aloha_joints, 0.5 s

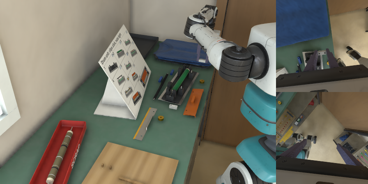R joints -2 114 35 121 -52 103 -136, 290 -332 321, 0 0 -100, 0 -100 0, 128. L joints 91 1 -99 44 97 -84 5, 596 36 86, 1 0 -100, -61 -79 -1, 35. Torso joints 363. Base. Camera -620 752 782, 80 -24 -55, -28 -96 1
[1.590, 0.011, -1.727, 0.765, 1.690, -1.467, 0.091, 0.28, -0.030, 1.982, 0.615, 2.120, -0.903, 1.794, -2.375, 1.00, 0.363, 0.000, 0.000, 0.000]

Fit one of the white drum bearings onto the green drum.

[1.579, 0.144, -1.735, 0.801, 1.688, -1.453, -0.071, 0.20, -0.029, 1.980, 0.615, 2.121, -0.904, 1.795, -2.375, 1.00, 0.363, 0.000, 0.000, 0.000]
